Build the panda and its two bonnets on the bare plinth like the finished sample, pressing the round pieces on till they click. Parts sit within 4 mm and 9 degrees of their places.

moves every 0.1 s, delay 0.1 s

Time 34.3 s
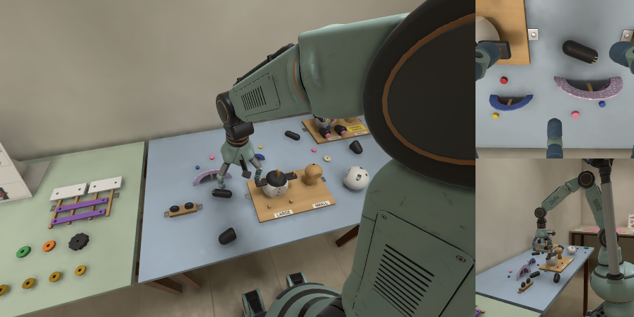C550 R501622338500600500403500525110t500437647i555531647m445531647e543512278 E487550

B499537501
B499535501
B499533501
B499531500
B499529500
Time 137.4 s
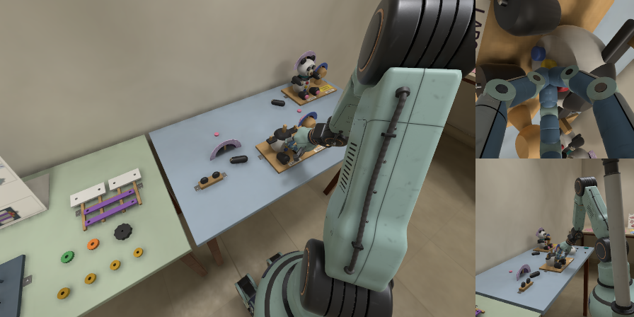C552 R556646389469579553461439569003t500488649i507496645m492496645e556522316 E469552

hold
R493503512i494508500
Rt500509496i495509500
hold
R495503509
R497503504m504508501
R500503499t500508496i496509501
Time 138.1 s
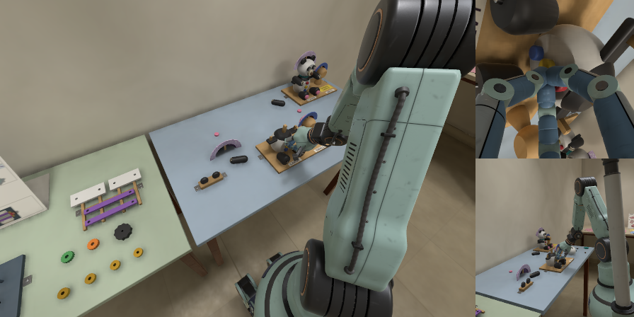C552 R556646389469579553461439569005t500487649i508494644m492495643e556522316 E469552

R503502494i497506500m503504500
R505494488t500503497i500506500m501504500
R506483482500501502500t500492499i508510501m493508501
R497472487496505507500t500481500i517514502m486513502
R481465503490511514500t500481500i517512501m484512501
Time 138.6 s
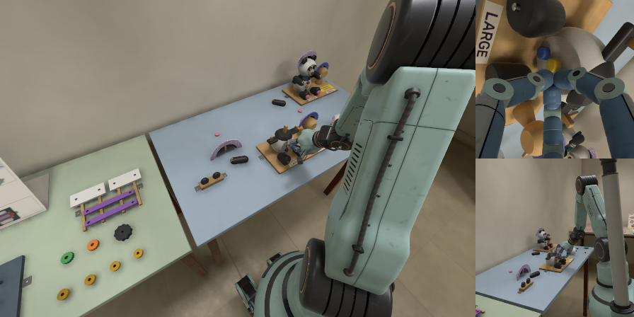C552 R559643382468578553462438568004t500489646i509504645m491503645e557519310 E469552

R469464516486515518500m489507501
R465467523485516520500t500496500i505502500
R464473525484517520500i501500500
R463480525482518520500t500501500
R461487526481518519500i499499500
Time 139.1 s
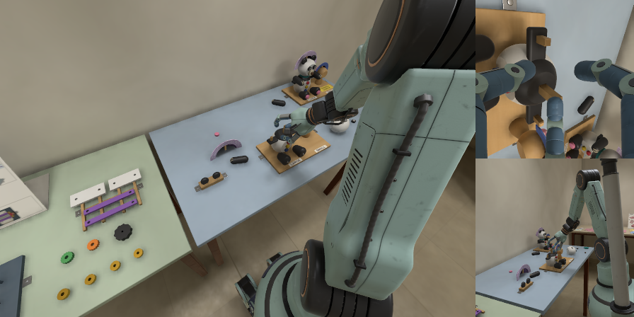C552 R543626389457579544500452588041t500471647i525515646m476514647e551515304 E469552

R461493526481518519500
R461498526480518518500t500501500
R462500526479517517500
R463501525479517516500t500501500i499499500m500499500
R462501525478517516500
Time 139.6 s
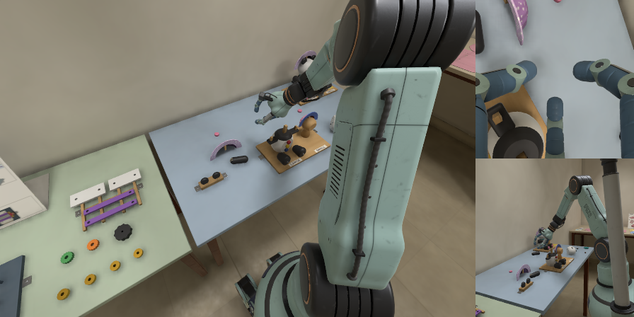C552 R521622402444577529540494592040t500472647i524515646m476514647e547522315 E469552

R462505525477517515500
R464511525477517513500
R466519524476516512500
R468527521476516512500
R471535520475516511500
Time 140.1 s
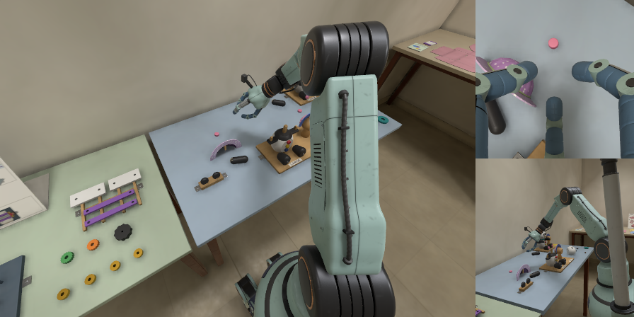C552 R500626415433572515561543567038t500473647i523514646m476513647e542537331 E469552

R474540518474515510500
R476542517475514509500
R477542517476513508500
R480536514481511506500
R483531511485509505500
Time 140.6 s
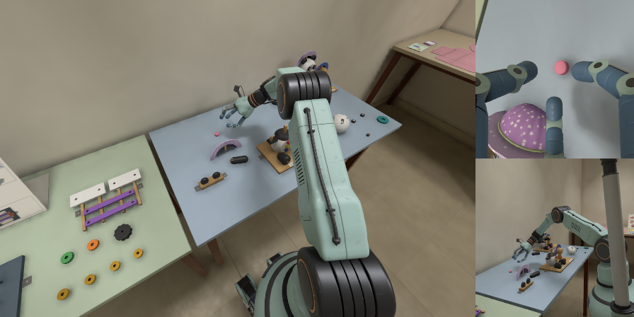C552 R484647424424565500563575520038t500473647i523514646m476513647e538565348 E469552

R489519507490505503500
R496508503496502501500
hold
hold
R495501496
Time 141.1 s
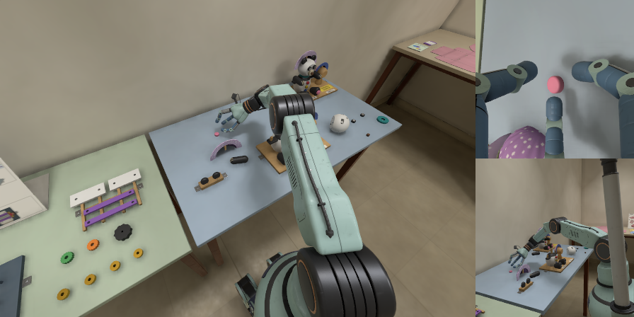C552 R479656427421561496561579503038t500473647i523514646m476513647e537579352 E469552

R490503491
R487504487
R486505485500501500500
R489508489
R492512493
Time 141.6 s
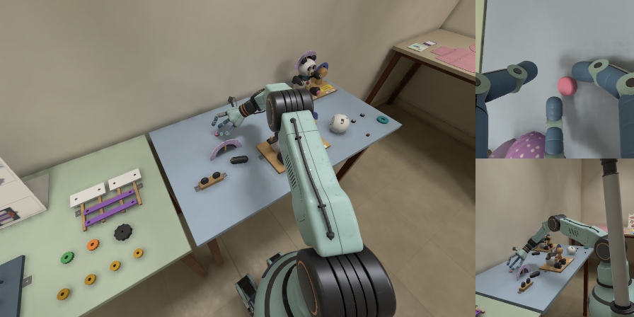C552 R474657422421561497561579502038t500473647i523514646m476513647e534574350 E469552

R496511497
R499509499t500506500i496497500m505497500
R501506500t500503500i499499500m502499500
R501503500t500503499i498498499m504499499
Rt500502499i497499499m504499499
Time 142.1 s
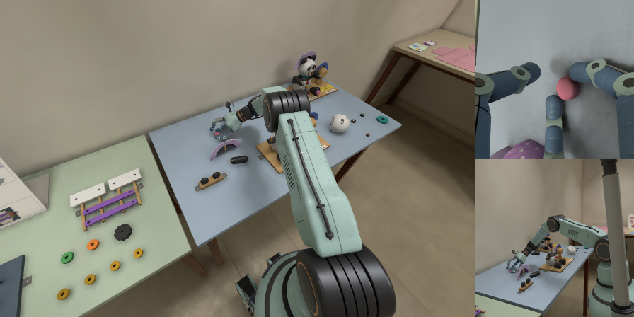C552 R472662420421561497561579502032t500476647i521512646m479511647e532576350 E469552

R500501500
hold
hold
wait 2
R500497500
R500493500
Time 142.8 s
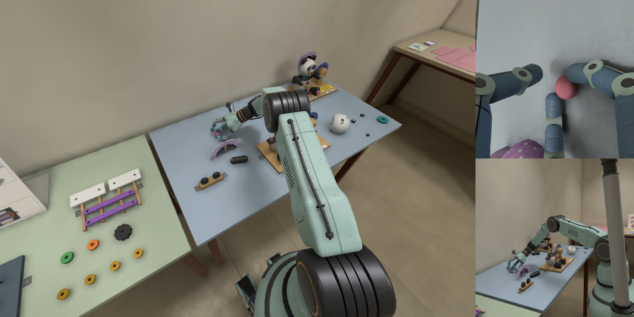C552 R472663420421561497561579502027t500478646i519510645m481510646e533576350 E469552

R500492500
R500494500
R500496500
hold
hold
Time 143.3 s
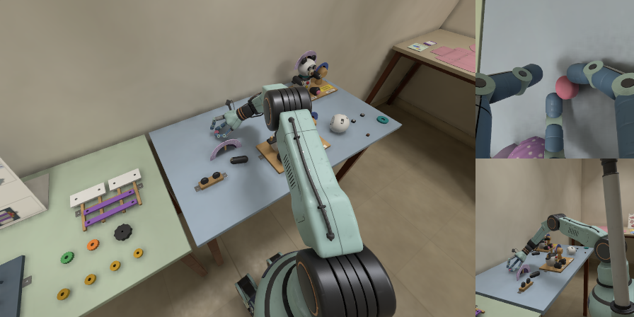C552 R472659420421561497561579502027t500478646i519511645m482510646e533574350 E469552

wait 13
R503485498503499500500
R508470494507498500500
R517463486514495501500
R526462480522492501500
R531464477526490499500
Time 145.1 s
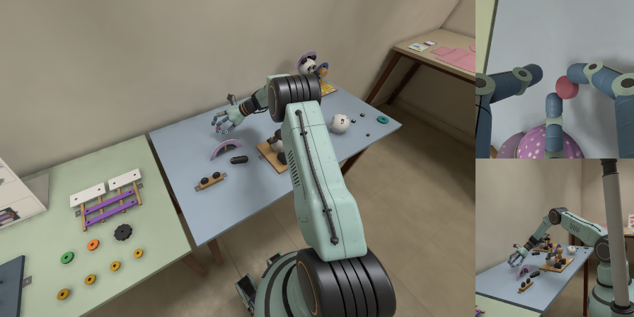C552 R476649417420561502560579514027t500478646i519511645m482510646e535561345 E469552

R533466475528489498500
R534472475528490496500
R535477473529490494500
R535484473528490492500
R536490473527490490500
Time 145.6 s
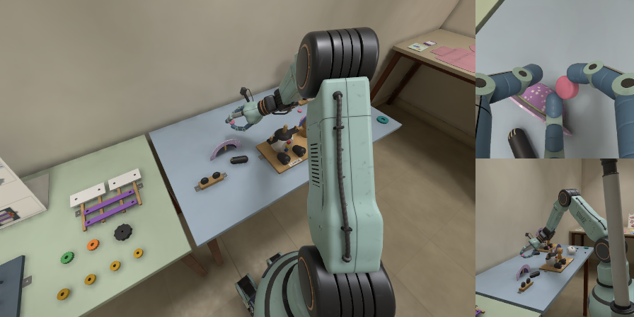C552 R495632404421558520556555561027t500478646i519511645m482510646e543535330 E469552

R537495473526490488500
R537498473526490487500
R536500473525490485500
R536501473524489483500
R536501473523489481500
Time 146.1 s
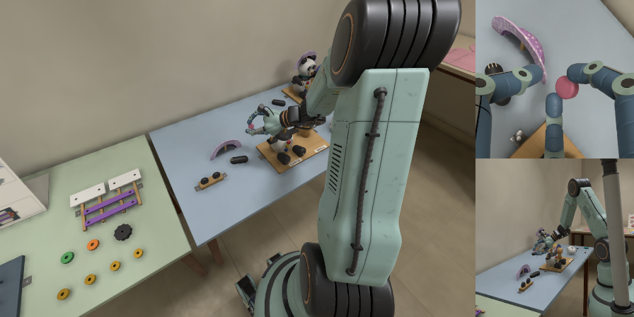C552 R516629390429560536549505587027t500478646i519511645m482510646e549523316 E469552

R536502473521489480500
R536505473520488479500
R536510474519488478500
R535518475516487477500
R533525476514486476500
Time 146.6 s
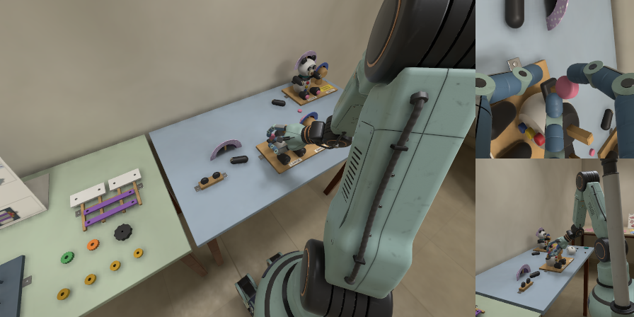C552 R536632376443566549522455586027t500478646i519511645m482510646e553516305 E469552

R531531477513486475500
R530535479511486475500
R528537481508485477500
R524536484506486479500
R515531494504490485500
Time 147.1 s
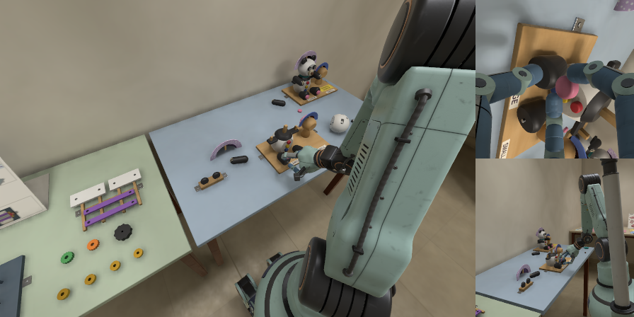C552 R554649365460575553475436573027t500478646i519511645m482510646e561520311 E469552

R506524502502494491500
R501513504
hold
R500500500500500499500
hold
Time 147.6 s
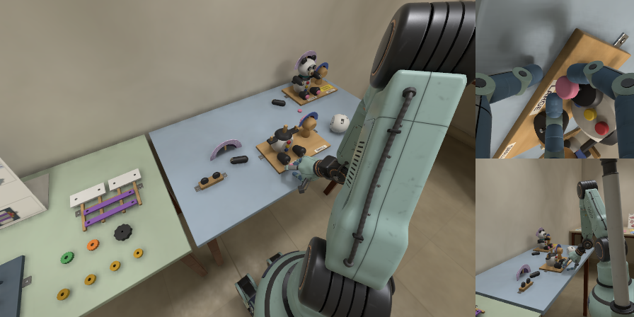C552 R559659364466578552458438566027t500478646i519511645m482510646e565526318 E469552

hold
hold
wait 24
R498498504
R496497508
R496498508
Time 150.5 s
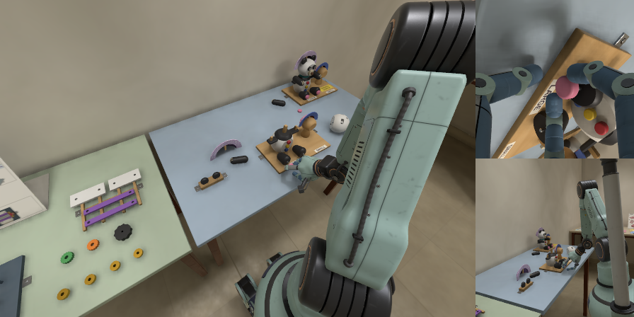C552 R558659364467578552458438566027t500478646i519511645m482510646e564526318 E469552

R497500505
R498500503
R499500503
R499500503
R499500502
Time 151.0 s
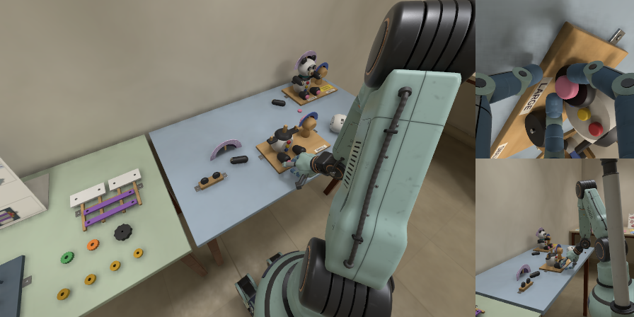C552 R557659367467578552458438566027t500478646i519511645m482510646e562526318 E469552

R499500501
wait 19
Ri499500500
Rt500499500i500501500m499501500
Rt500497501i502502501m497502501
Rt500495501i504503501m496503501
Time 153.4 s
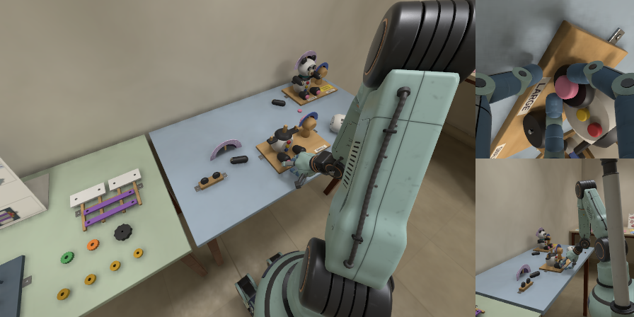C552 R556659368467578552458438566028t500478646i520511646m481510646e562526319 E469552

hold
Rm497502500
Rm498502500
hold
R501500499
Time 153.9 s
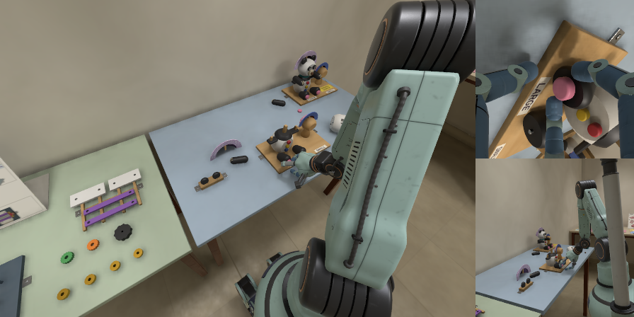C552 R556659368467578552458438566037t500473647i523513646m477513646e562526319 E469552

R504500494
R505500490t500505500i496498500m504498500
R504499493
R501499499t500505500i496498500m504498500
Rt500505500i496498500m504498500
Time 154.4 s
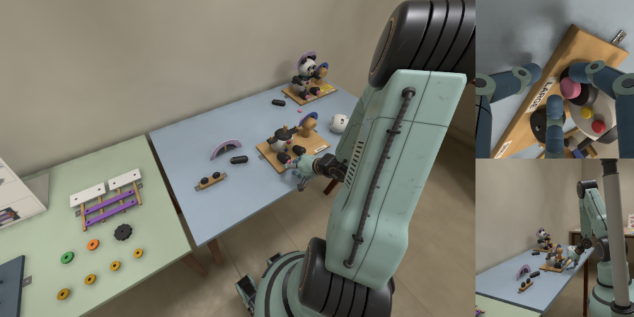C552 R558658365467578552458438566030t500478647i520512646m480512646e563525318 E469552

R499500501t500505500i496498500m504498500
R499499501t500505500i496497500m504498500
R499499502t500505500i496497500m504497500
R499500502t500505500i496497500m504497500
R499500502t500505500i496498500m504497500
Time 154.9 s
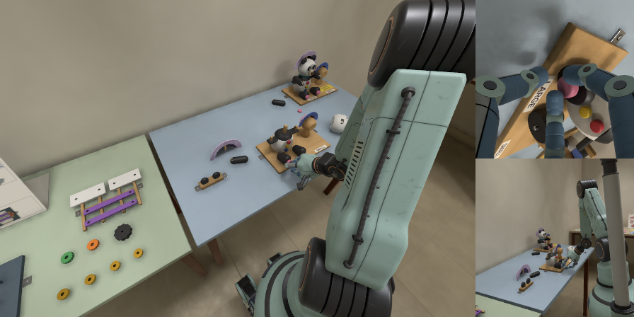C552 R558658366467578552458438566017t500485647i515508647m485509647e563525318 E469552

Rt500505500i496498500m505498500
R499499501t500505500i496498500m505498500
R499499501t500505500i496497500m505498500
R499500501t500505500i495497500m505497500
R499500501i495498500m505497500
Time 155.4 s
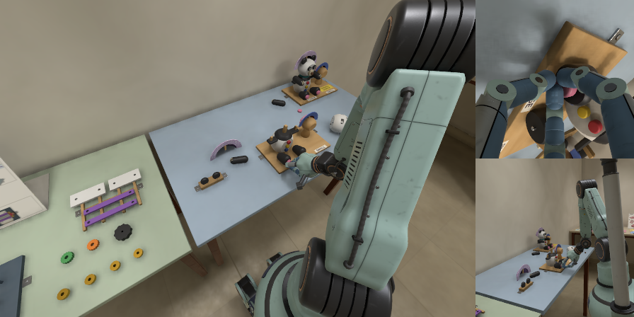C552 R557658366467578552458438566002t500493647i509505647m492505647e562525318 E469552

Ri494498499
R500500502t500506497i494497497m505497497
R499500503i494497496m506497496
R498500504
R497500505i494498497
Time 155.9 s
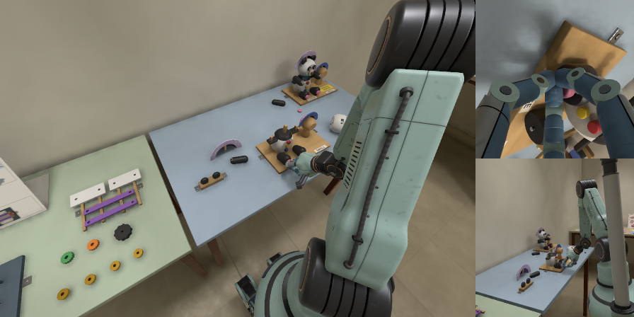C552 R557658367467578552458438566000t500493648i508503647m493503647e562525318 E469552

R496500508
R495500510500500500500
R494501512m505500498
R493501514m505502498
R492502515t500508496m505504499
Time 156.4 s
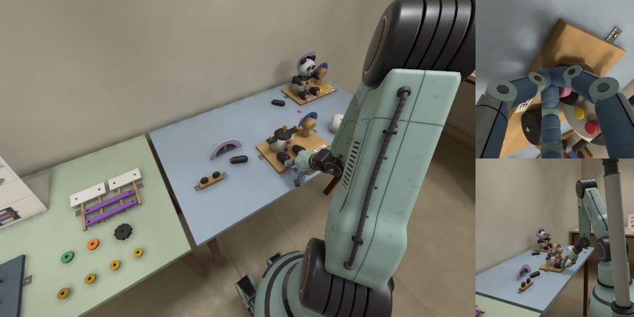C552 R555657369467579552458439567001t500490649i508498646m493498645e560525319 E469552

R493502515i494505499
R494503514501500500500m504507500
R494503513i494507500m504508501
Rt500510496m504509501
Rt500509496i495508500m504509501
R495503512
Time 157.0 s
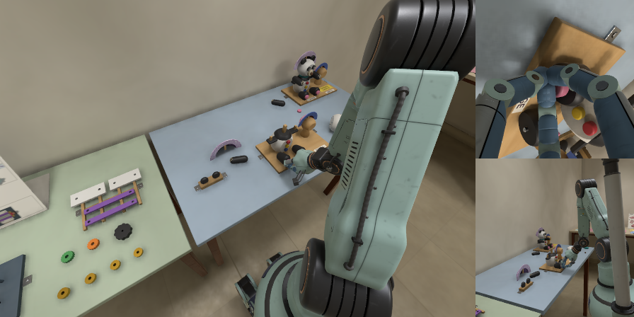C552 R555657370468579552458439568005t500487649i508495644m493494643e559525319 E469552

R497503508m503510501
R500503503
R503502498t500508496
R506498493t500506497i497503500m501505501
R510486489500498500500t500498499i502506501m496508502
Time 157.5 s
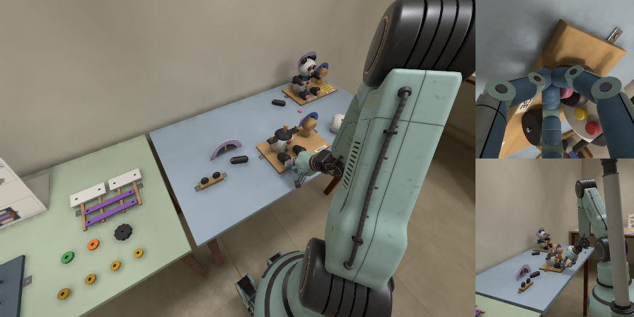C552 R556658367467579552458439567000t500491648i508501645m493501644e561525318 E469552

R512472490499496500500t500485500i512511501m487512502
R512461502498489500500t500479500i517514501m482514502
R512456516496481498500i514510501
R512456525494477496500t500493499m492504500
R512456530493475494500i503501500
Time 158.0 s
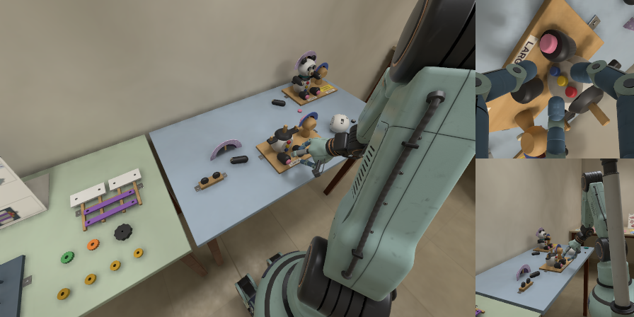C552 R562639370459581541444442559040t500471647i523514647m477516647e560517305 E469552

R511457532493475492500
R511459535493474489500t500501500m500499500
R511466540494474486500
R513474546495475484500i499500500m501499500
R514485550496476482500
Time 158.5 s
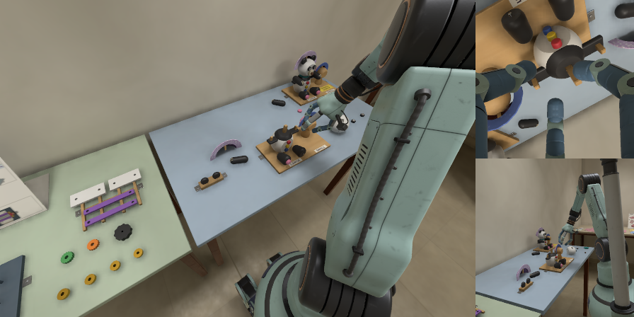C552 R568618389465593511412463529041t500472647i524514646m475515646e559519309 E469552

R514493553498476480500t500501500
R513498554500477479500i500499500m501499500
R513500553502478478500i500499500
R513502553504478477500
R513506552506479477500
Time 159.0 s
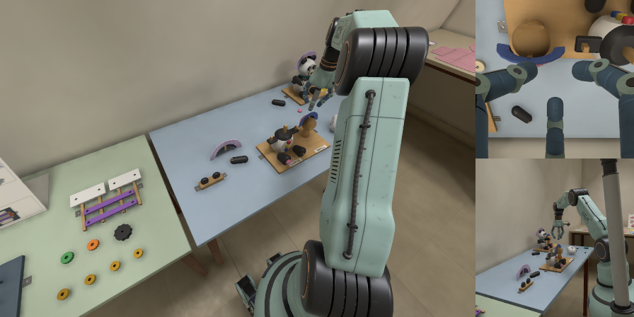C552 R576615417501600502401501488038t500473647i524514646m477514646e558536330 E469552

R512515549508480477500
R512524545509481477500
R510535539511481477500
R509543534512481478500
R507547530512482480500
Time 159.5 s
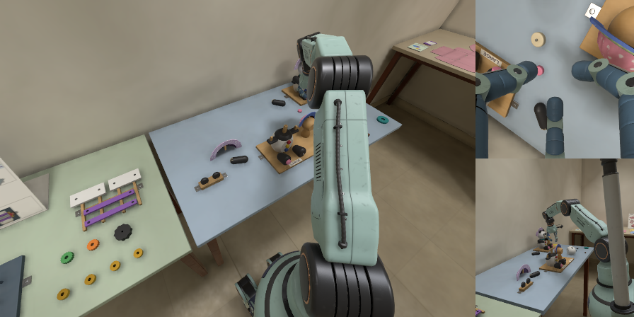C552 R583627442538589524421545459038t500473647i524513646m477514646e553551342 E469552

R507548527512482481500
R506548525511483483500
R505546523510485486500
R504539519509488489500
R503530514507490492500
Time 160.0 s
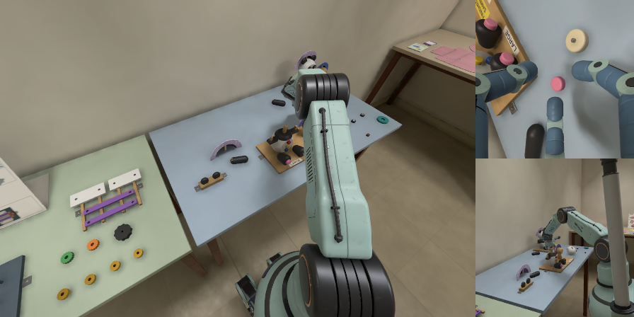C552 R587650457551567554453574452038t500473647i524513646m477514646e550563348 E469552

R502518507504494496500
hold
R500502500
hold
R500501501
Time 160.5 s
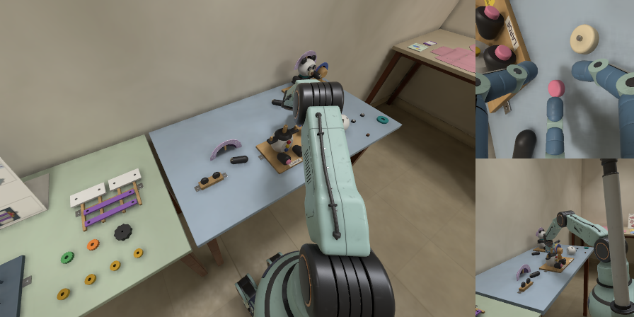C552 R588656460551562561460579453038t500473647i524513646m477514646e550570350 E469552

R499502506
R497503512500500499500
R496505518
R496506520
R498509515500499500500
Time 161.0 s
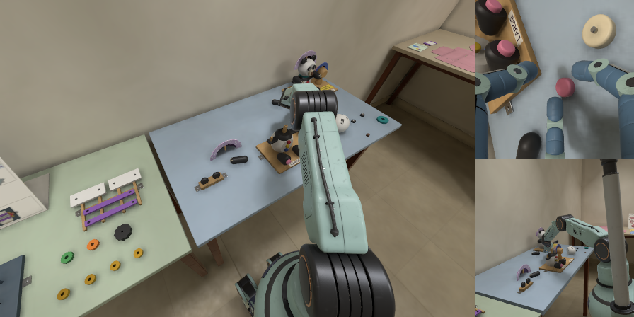C552 R586658466551561560460579453038t500473647i524513646m477514646e550576352 E469552

R498512510
R499512505
R500509502t500506500i495497500m504497500
R500506500t500511500i490495500m509494500
R501504500t500502499i497499499m502500500
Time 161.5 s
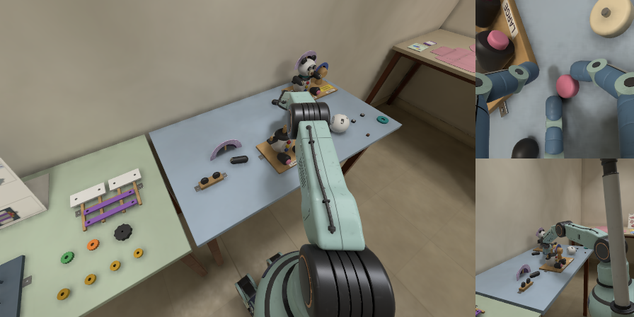C552 R585663470551561561461579453032t500476647i521511646m479511646e550587354 E469552

Rt500502499i497499499m503500500
hold
Rm502501500
Rt500501500
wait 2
R500498500
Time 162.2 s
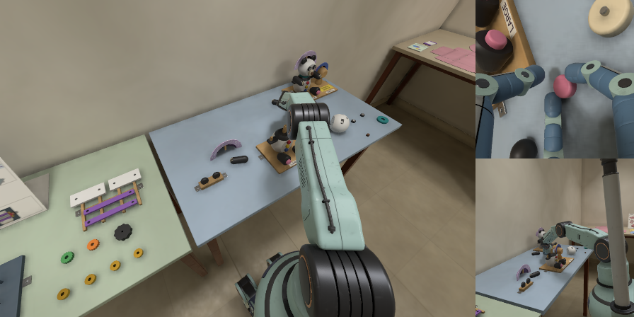C552 R585663470550561561461579453024t500481646i519509646m481508646e550587354 E469552

R500494500
R501492500
R501493499
R500496499
hold
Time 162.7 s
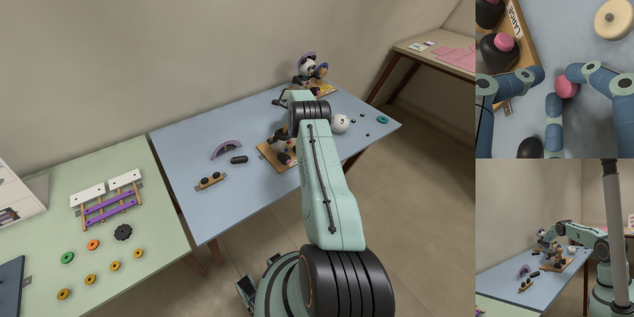C552 R585660470550561561461579453025t500481646i519509646m482510646e550585354 E469552

hold
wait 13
R500485498499501501500
R500469493497504504500
R499459484494508509500
R498457476491512514500
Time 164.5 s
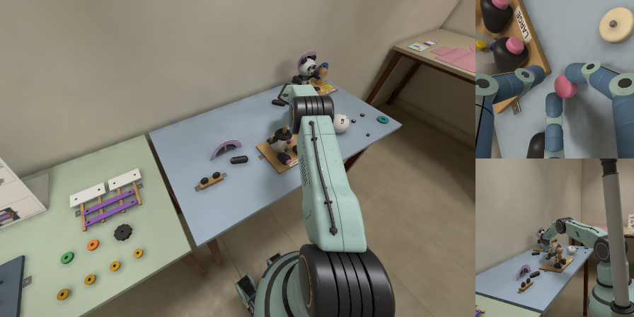C552 R585654469551564558458577453025t500481646i519509646m482510646e550579352 E469552

R498456472489515518500
R497458469489517520500
R497460466489518521500
R497464462489518522500
R497472458491518523500
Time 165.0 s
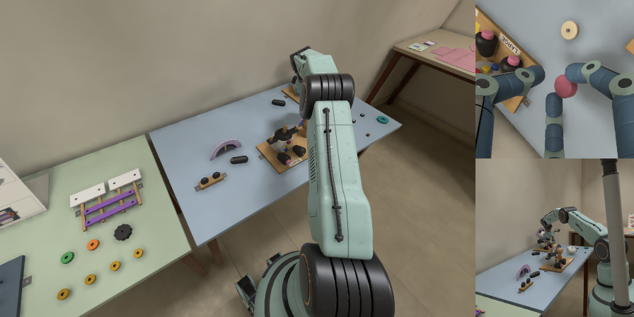C552 R584631452539586532424550457025t500481646i519509646m482510646e553563347 E469552

R497480455492519523500
R498488452493520523500
R499495451495521523500
R499498451496521523500
R498500451498521523500
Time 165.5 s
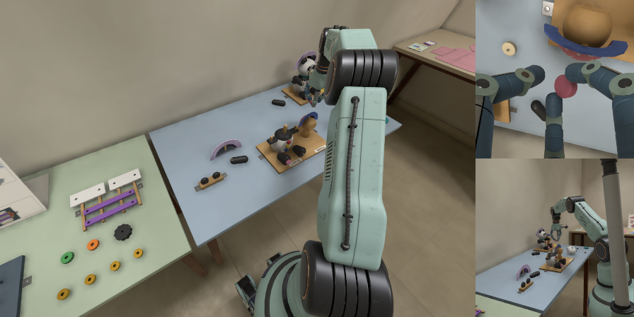C552 R583622427506599511401508485025t500481646i519509646m482510646e560545337 E469552

R498502451499522522500
R498505450500524520500
R498512451502524519500
R498519454504524518500
R498528458504525516500
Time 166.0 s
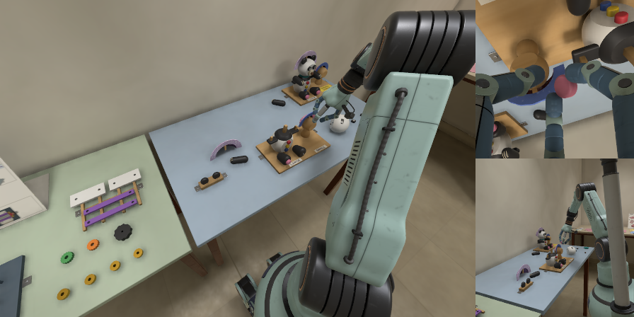C552 R581625401472595516409469526025t500481646i519509646m482510646e565528320 E469552

R498536462505525514500
R497541465505526512500
R497542468505525510500
R496541472505523507500
R496539476504521505500
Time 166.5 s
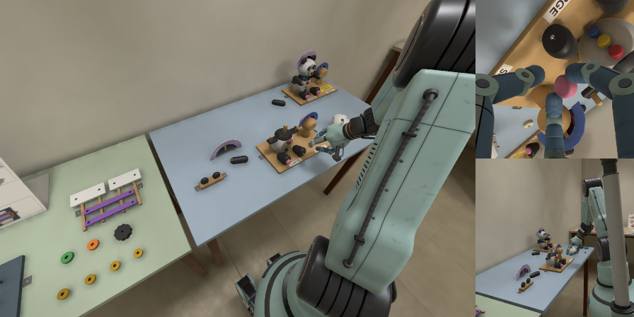C552 R580644381463583541441445559025t500481646i519509646m482510646e570524313 E469552

R494532488503515503500
R493524499502509501500
R495513503
hold
hold
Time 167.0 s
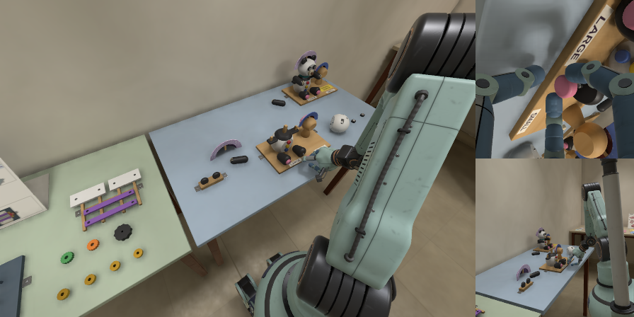C552 R578659375470579553459439568025t500481646i519509646m482510646e573529319 E469552

hold
hold
hold
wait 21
R496499505500501500500
R494499509501501501500
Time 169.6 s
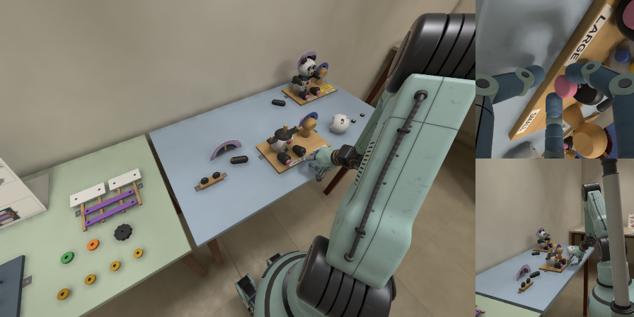C552 R578659375470579553459439568025t500481646i519509646m482510646e573529319 E469552

R495499508
R497500505
R498500504
R498500503
R498500503
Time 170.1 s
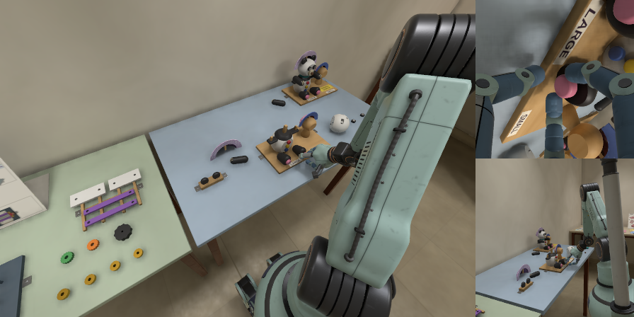C552 R575659379470579554460438568025t500481646i519509646m482510646e571529320 E469552

hold
R499500501
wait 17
Rt500498500i499501500m500501500
Rt500496500i502503500m498502500
Rt500495501i503503501m497502501
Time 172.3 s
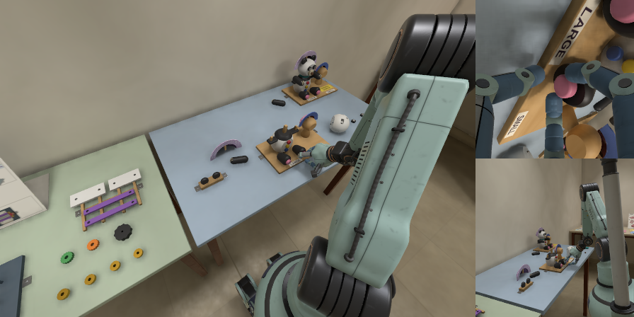C552 R575658380470579554460438568025t500480646i519509646m481510646e571530321 E469552

Rm498502501
Ri502503501
Rm499501500
hold
R501500498
